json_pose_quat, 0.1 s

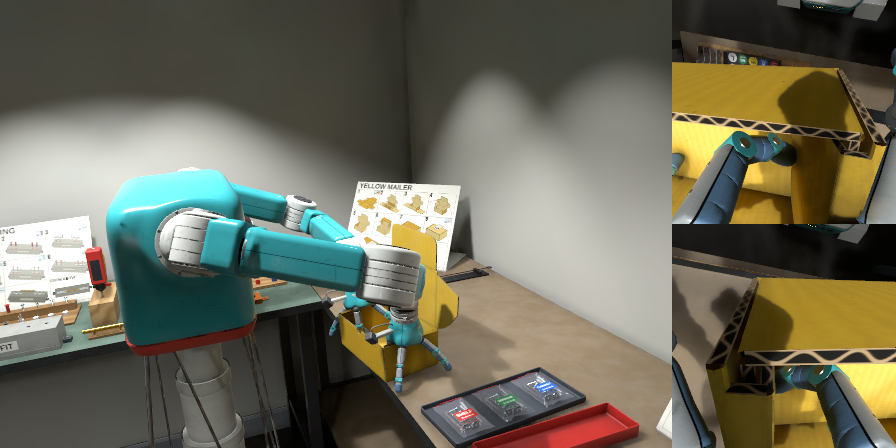R 439 -165 831, 1 10 -100, 55 83 9, 126, tips 0 -94 109, -7 0 111, 0 55 124, -94 0 109. L 403 -4 845, 4 -20 -98, -81 57 -15, 126, tips 0 90 112, -4 0 112, 0 -100 105, -95 0 110. Base. Camera 27 -1158 1461, 26 93 -26, 95 -29 -8
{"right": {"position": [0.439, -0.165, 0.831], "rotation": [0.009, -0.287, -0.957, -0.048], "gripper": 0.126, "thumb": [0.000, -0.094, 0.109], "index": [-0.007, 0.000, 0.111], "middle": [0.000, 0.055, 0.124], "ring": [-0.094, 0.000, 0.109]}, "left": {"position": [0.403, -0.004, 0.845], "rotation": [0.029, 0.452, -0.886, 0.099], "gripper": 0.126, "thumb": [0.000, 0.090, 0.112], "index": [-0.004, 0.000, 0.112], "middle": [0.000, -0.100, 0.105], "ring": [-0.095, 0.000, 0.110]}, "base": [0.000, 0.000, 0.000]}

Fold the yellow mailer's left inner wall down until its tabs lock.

{"right": {"position": [0.437, -0.171, 0.816], "rotation": [0.021, -0.289, -0.957, -0.036], "gripper": 0.122, "index": [-0.009, 0.000, 0.109], "middle": [0.000, 0.046, 0.125], "ring": [-0.094, 0.000, 0.110]}, "left": {"position": [0.403, 0.007, 0.842], "rotation": [0.016, 0.456, -0.888, 0.047], "thumb": [0.000, 0.089, 0.114], "index": [-0.008, 0.000, 0.109], "ring": [-0.096, 0.000, 0.108]}}
